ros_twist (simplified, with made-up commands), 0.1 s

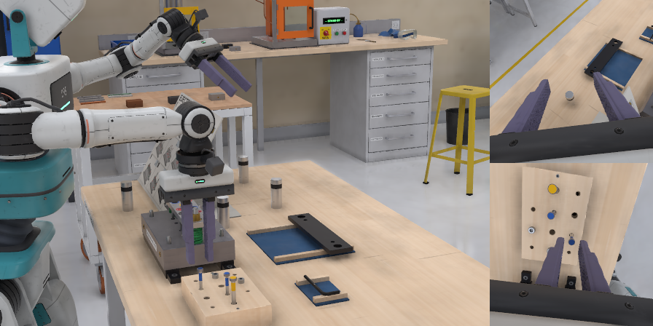R 474 -410 109, 0 0 -100, -95 -31 0, 24. L 555 192 322, 67 -37 -64, -48 -88 0, 72. Base. Camera 557 -1681 636, 0 96 -27, 100 -1 -3

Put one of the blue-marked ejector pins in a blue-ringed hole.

right_twist: {linear: {x: 0.002, y: 0.000, z: -0.057}, angular: {x: -0.01, y: -0.04, z: 0.00}}
right_gripper: {position: 0.024}
left_twist: {linear: {x: 0.000, y: 0.000, z: 0.000}, angular: {x: 0.00, y: 0.00, z: 0.00}}
left_gripper: {position: 0.072}
cmd_vel: {linear: {x: 0.000, y: 0.000}, angular: {z: 0.00}}
